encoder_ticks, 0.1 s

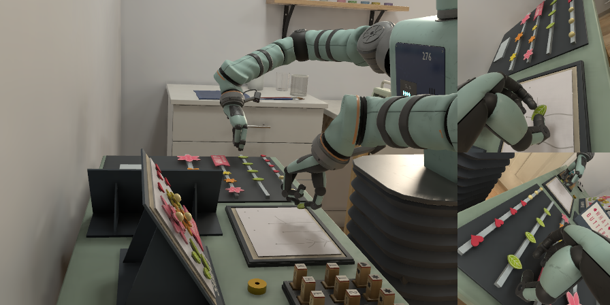R joints 52 84 -57 108 136 -64 -52, 427 -273 834, 0 0 -100, -1 100 0, 12, tips 14 22 90, 14 57 91, 5 37 62. L joints 61 76 -68 137 65 -54 50, 390 145 841, 0 -1 -100, -63 77 -1, 4, tips 15 -26 91, 15 -49 91, 5 -37 59. Torso joints 196. Base. Camera 658 920 1152, -17 -95 -26, -99 16 5
2643,3001,1401,3278,3600,1321,1458,12,14,22,90,14,57,91,5,37,62,2740,2915,1275,3607,2787,1437,2615,4,15,-26,91,15,-49,91,5,-37,59,196,0,0,2048

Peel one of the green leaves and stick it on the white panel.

2644,3000,1401,3278,3599,1320,1459,12,14,22,91,14,57,91,5,37,63,2683,2998,1300,3639,2734,1449,2693,2,15,-28,90,15,-48,91,5,-37,59,196,0,0,2048
